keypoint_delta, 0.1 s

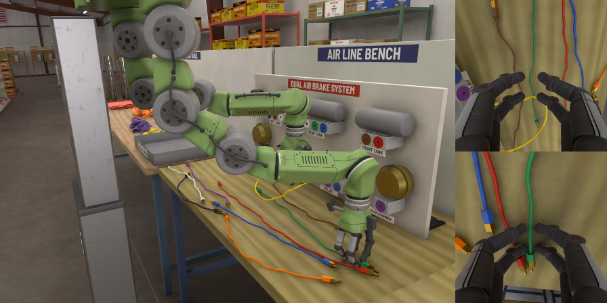R 312 545 804, 0 100 -1, 80 0 60, 11, tips 19 -14 146, 18 13 146, -18 13 146, -18 -13 146. L 203 419 1071, 0 100 0, -96 0 -28, 18, tips 18 17 146, 18 -17 146, -18 -17 146, -18 17 146. Base. Camera 1360, -1 28 96, 100 4 0

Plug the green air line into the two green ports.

R499503500496500498503500504t500499501i500502501m500502501r500498501 L500500500505500501496500499t500500500i500500500m500500500r500500500 B500500500
